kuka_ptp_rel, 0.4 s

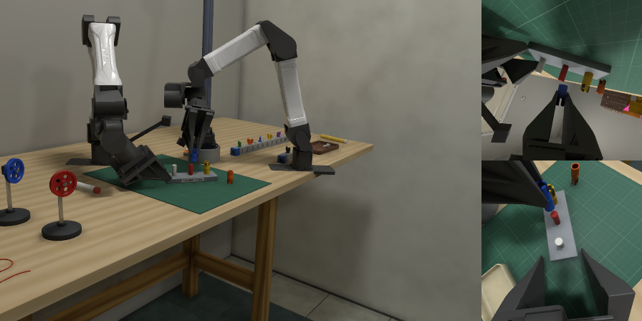R joints 17 0 144 36 53 92, 226 -104 826, -17 58 -79, 96 27 -1, 67. L joints 88 15 108 57 147 101, 194 -29 874, 84 4 -54, -15 98 -16, 15. Camera 1384 -17 1186, -96 9 -27, 8 100 5

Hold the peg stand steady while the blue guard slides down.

R: PTP_REL {A1 0.74, A2 1.19, A3 0.76, A4 -3.18, A5 0.00, A6 0.84}
L: PTP_REL {A1 -0.70, A2 -1.30, A3 1.74, A4 -3.55, A5 -0.24, A6 -2.96}
L: GRIP(12.9)
